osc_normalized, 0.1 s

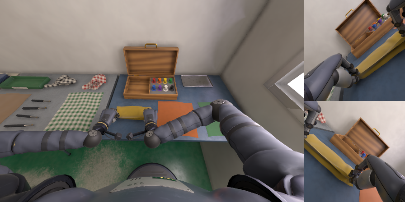R 449 24 32, 48 -1 -88, 87 12 48, 0, tips 14 37 125, 23 46 124, 6 49 125, -10 43 56, -22 42 51. L 450 221 31, 48 -1 -88, -87 14 -47, 0, tips 14 -39 125, 24 -48 125, 7 -49 124, -10 -43 56, -22 -41 51. Base. Head 0 52. Camera 126 0 592, 62 0 -78, 0 -100 0

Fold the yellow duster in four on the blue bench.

[-0.013, 0.002, 0.006, 0.001, 0.013, 0.000, 1.00, 0.000, 0.000, 0.000, 0.000, 0.000, 0.000, 0.000, 0.000, 0.000, 0.000, 0.000, 0.000, 0.000, 0.000, 0.000, -0.013, 0.001, 0.005, -0.001, 0.007, 0.000, 1.00, 0.000, 0.000, 0.000, 0.000, 0.000, 0.000, 0.000, 0.000, 0.000, 0.000, 0.000, 0.000, 0.000, 0.000, 0.000, 0.000, 0.000, 0.000, 0.000, 0.000]
